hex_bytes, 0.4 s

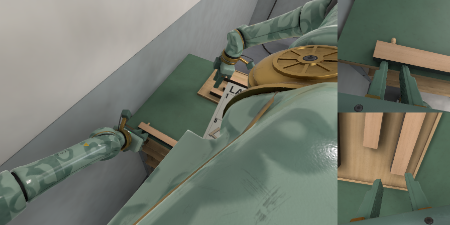R 214 529 547, -15 99 2, -13 0 -99, 36. L -105 587 314, 36 75 55, 84 -1 -54, 20. Base. Head -52 54. Camera 604, 0 81 58, 100 0 0

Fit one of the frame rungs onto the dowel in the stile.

BA653D72784E983C0CAC3800800800800800800D12800800800800800
